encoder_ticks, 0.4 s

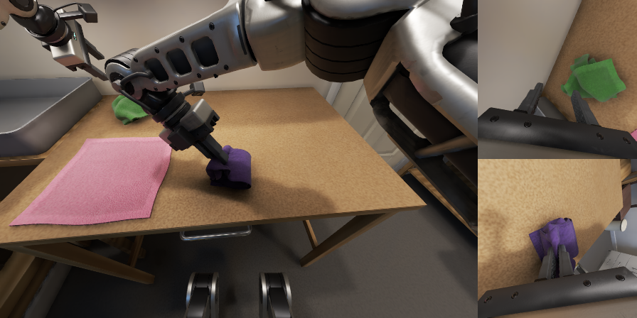R joints 115 -21 -116 66 -56 107 86, 366 42 161, -11 -58 -81, -16 -79 59, 8. L joints 103 55 -88 71 77 -66 -56, 642 409 266, 66 7 -74, -71 -25 -66, 55. Torso joints 222. Base. Head 0 47. Camera 120 0 423, 68 0 -73, 0 -100 0
3353,1812,731,2794,1415,3271,3027,8,3224,2675,1046,2856,2926,1299,1411,55,222,0,0,2048,2048,2583

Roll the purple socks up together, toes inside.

3273,1779,770,2715,1347,3311,3047,27,3223,2675,1046,2856,2926,1300,1411,55,222,0,0,2048,2048,2583
